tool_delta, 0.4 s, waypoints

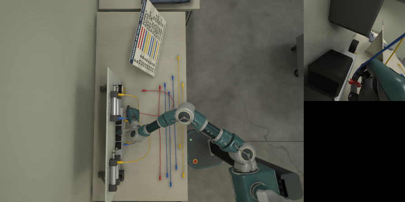R -165 1245 20, -33 92 20, 2 -21 98, 0, tips 17 35 106, 19 56 108, 7 45 63, -10 43 56, -21 38 54. Camera 1320, 0 100 7, 100 0 0

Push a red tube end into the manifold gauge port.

R508497502500501500501t503520487i504480486m500500500r500499500l500501499
